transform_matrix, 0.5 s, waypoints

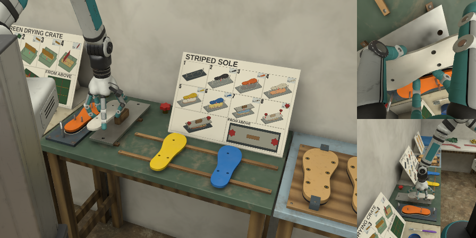R 528 -150 80, 0 0 -100, 23 97 0, 67, tips 0 -41 146, 105 -34 136, 24 35 147, -24 34 146, -108 -35 134. Base. Camera -644 -378 767, 85 -3 -52, -2 -100 1
matrix: -0.974 0.228 -0.003 0.528 0.228 0.974 -0.004 -0.150 0.002 -0.005 -1.000 0.080; gripper: 0.067; thumb: 0.000 -0.041 0.146; index: 0.105 -0.034 0.136; middle: 0.024 0.035 0.147; ring: -0.024 0.034 0.146; little: -0.108 -0.035 0.134
base: 0.000 0.000 0.000

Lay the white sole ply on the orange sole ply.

matrix: -0.972 0.237 -0.001 0.588 0.237 0.972 0.004 -0.061 0.002 0.003 -1.000 0.075; gripper: 0.064; thumb: 0.000 -0.039 0.146; index: 0.108 -0.035 0.134; middle: 0.023 0.033 0.146; ring: -0.024 0.033 0.146
